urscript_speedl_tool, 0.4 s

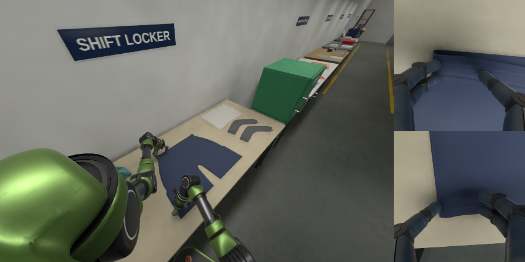R -81 847 262, 0 100 0, 73 0 69, 54, tips 0 -37 146, 12 35 146, -12 35 146. L -280 846 653, -1 100 0, 73 0 69, 56, tips 0 37 145, 12 -36 147, -12 -36 147. Base. Head 27 42. Camera 1675, 0 67 74, 100 0 0

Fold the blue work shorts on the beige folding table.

speedl(in_tool([0.001, 0.000, 0.012, 0.00, 0.00, 0.00]), a=5) # right
rq_move(145) # right
set_thumb([0.000, 0.000, 0.000]) # right
set_index([0.000, 0.000, 0.000]) # right
set_middle([0.000, 0.000, 0.000]) # right
speedl(in_tool([0.001, 0.000, 0.007, 0.00, 0.00, 0.00]), a=5) # left
rq_move(143) # left
set_thumb([0.000, 0.000, 0.000]) # left
set_index([0.000, 0.000, 0.000]) # left
set_middle([0.000, 0.000, 0.000]) # left
set_base([0.000, 0.000, 0.000])
set_head([0.00, 0.00])
